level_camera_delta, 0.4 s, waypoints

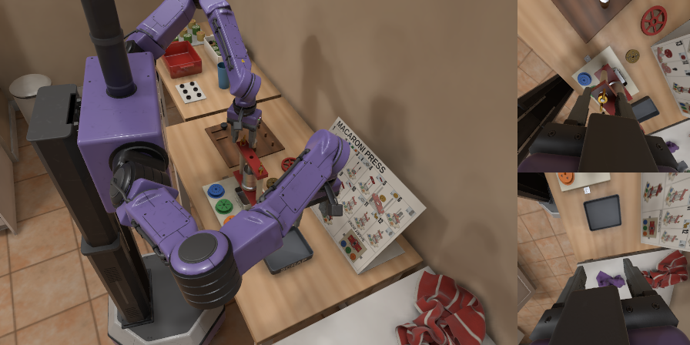R 157 717 523, -1 100 0, 90 1 44, 70. L -10 804 871, -1 100 1, 93 1 -36, 46. Base. Camera 1825, 4 74 67, 100 -5 0

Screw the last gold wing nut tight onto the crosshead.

R500500500 L500501500499594501454 B500500500
